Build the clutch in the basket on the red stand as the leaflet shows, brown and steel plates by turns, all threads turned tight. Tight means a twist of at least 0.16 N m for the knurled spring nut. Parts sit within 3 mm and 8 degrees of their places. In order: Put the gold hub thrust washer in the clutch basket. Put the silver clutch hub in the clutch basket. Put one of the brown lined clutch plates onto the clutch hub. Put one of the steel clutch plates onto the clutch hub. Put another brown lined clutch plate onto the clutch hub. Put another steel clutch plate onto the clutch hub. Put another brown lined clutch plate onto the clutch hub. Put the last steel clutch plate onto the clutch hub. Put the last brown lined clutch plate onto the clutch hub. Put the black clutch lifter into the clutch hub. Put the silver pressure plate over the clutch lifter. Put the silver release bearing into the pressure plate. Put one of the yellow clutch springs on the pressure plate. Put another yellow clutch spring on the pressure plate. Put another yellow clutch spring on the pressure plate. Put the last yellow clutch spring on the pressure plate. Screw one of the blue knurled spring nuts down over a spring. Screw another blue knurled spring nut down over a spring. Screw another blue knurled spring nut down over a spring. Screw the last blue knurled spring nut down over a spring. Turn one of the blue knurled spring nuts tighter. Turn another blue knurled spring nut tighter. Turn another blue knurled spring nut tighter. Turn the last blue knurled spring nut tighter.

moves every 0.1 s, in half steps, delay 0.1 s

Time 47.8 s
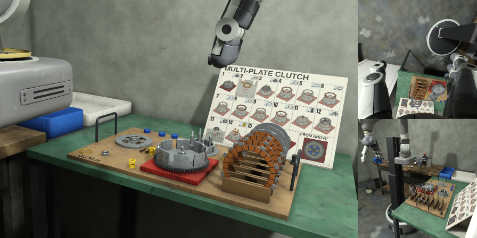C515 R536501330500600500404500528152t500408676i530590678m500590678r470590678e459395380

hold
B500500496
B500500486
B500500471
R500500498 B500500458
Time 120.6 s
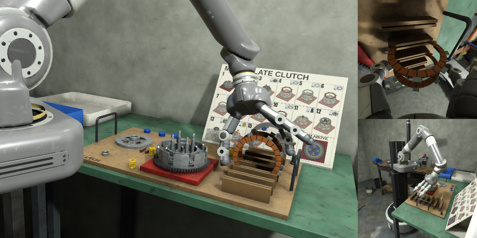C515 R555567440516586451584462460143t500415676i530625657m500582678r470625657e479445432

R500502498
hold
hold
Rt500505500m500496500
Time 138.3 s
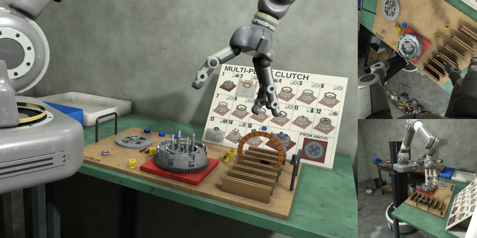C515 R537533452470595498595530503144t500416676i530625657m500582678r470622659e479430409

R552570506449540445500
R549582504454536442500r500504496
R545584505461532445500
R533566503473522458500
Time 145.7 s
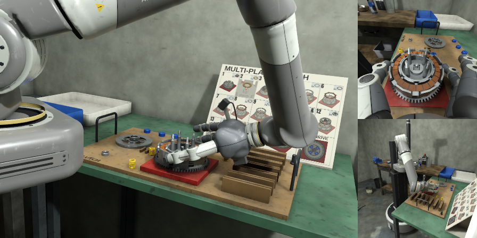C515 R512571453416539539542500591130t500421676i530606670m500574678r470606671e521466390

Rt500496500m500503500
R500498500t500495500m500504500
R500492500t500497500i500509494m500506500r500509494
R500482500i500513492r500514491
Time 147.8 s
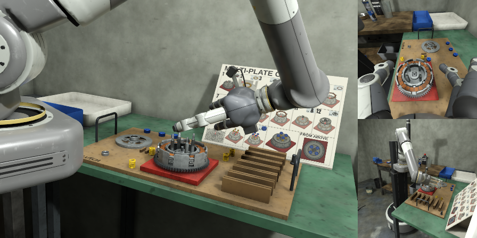C515 R518553454420546537547511588115t500428676i530625657m500566678r470622659e512453391

R560496519460520490500t500508500m500488500
R558498519462522490500t500509500m500488500
R558498519464524488500t500510500m500488500
R559498517464526488500t500510500m500488500
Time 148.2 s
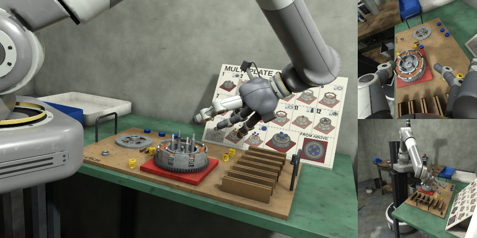C515 R531552458428562532561532573094t500435676i530625657m500552678r470622659e509452399

R559496517466526487500t500509500m500488500
R557498517468526487500t500509500m500488500
R558498519470528487500t500509500m500488500
R560498519469530485500t500512500m500488500
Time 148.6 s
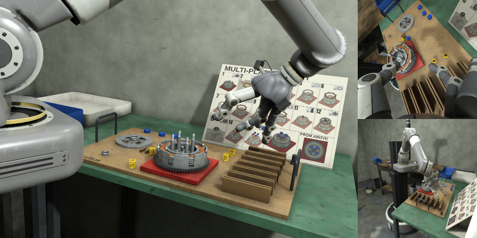C515 R544552462441576527576542549070t500445676i530625657m500538678r470622659e507452407

R559498517471532484500t500512500m500489500
R557498517471532484500t500512500m500495500
R558500519473532484500t500512500m500496500
R558500519475532482500t500512500
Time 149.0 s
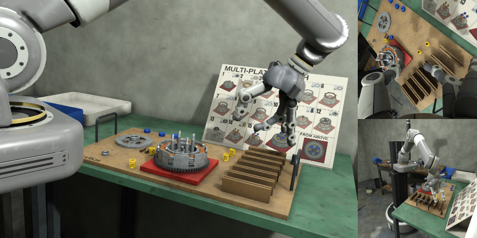C515 R558552465455587520589541519045t500457676i530625657m500525678r470622659e505455414

R558500519477534481500t500512500
R558498519479536481500t500501500m500498500
R560498519479536481500t500502499i500495504m500494498r500500499
R559502517481536481500t500505500i500499500m500501500r500503497
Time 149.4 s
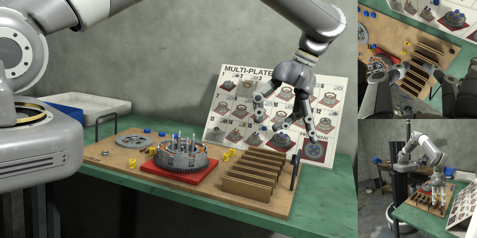C515 R571552469471595513595530488031t500469676i530625657m500523678r470622659e504460422

R557516517482536478500t500505499i500499501m500497499r500502498
R557532517484536478500t500505499i500495504m500497499r500500499
R553558518486534478500t500500501i500502499m500502500r500504496
R547574517489530481500t500502500i500500501m500498500r500504497
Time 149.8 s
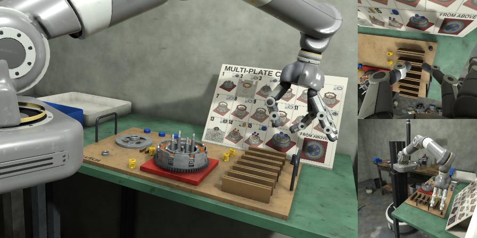C515 R584555473488599505590513459025t500472675i530623659m500520677r470619662e505468428

R536564510494522485500i500504497m500504501r500507494
R523544504496512490500i500500499m500499500r500505495
R508520501499506494500t500501500i500502498m500503501r500503497
hold
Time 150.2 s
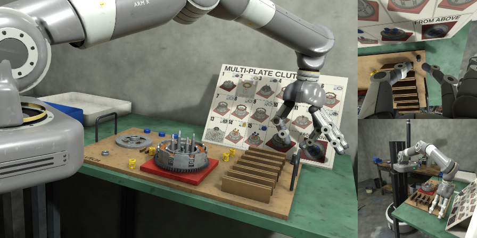C515 R593569475499600499582500443025t500473675i530623658m500521677r470623658e506479433

hold
hold
R502502500
hold
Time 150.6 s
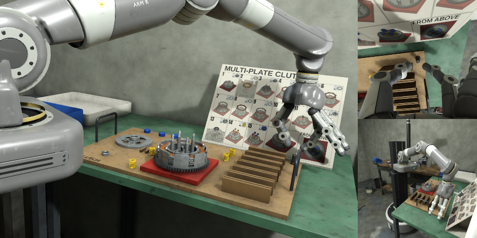C515 R593569476500600500582500443026t500474676i530625657m500523678r470624657e506478433

hold
hold
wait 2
R500510498
R501520496
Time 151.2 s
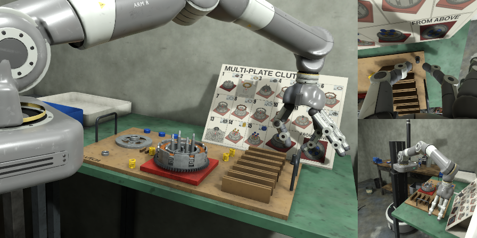C515 R593569476500600500582500443026t500474676i530625657m500523678r470624657e506479433

R501530496
R502534500
R500530500
R500520500
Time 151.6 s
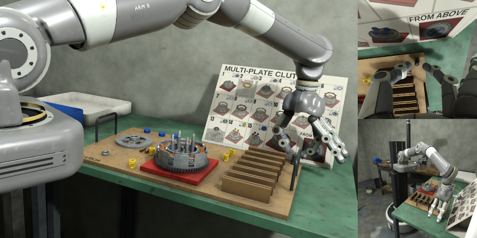C515 R593576475500600500582500443026t500474676i530625657m500523678r470624657e507482434

R500508500502500500500
hold
hold
hold
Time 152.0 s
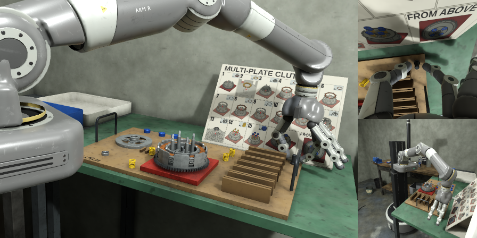C515 R593578475500600500582500442026t500474676i530625657m500523678r470624657e507482434

Rt500504500m500495500
hold
Rt500504500m500495500
Rt500504500m500495500
Rt500504500m500495500
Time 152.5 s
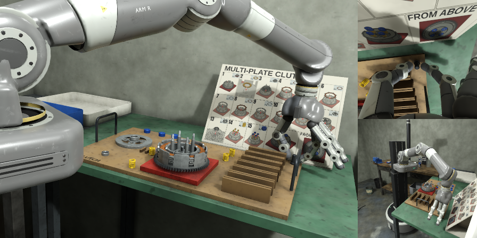C515 R593578475500600500582500443018t500477676i530625657m500518678r470624657e507482434

Rt500504500m500495500
Rt500504500
Rt500504501
Rt500501500i500499501m500496499
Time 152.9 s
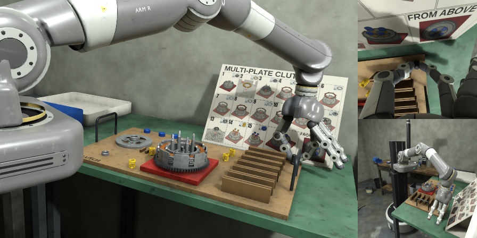C515 R593578475500600500582500443010t500481676i530625657m500514679r470624657e507482434

Rt500503498i500495505m500492496r500495504
Rt500504498i500493506m500490496r500493506
Rt500506498i500493506m500489496r500492506
R500492500i500492506m500491497r500492506
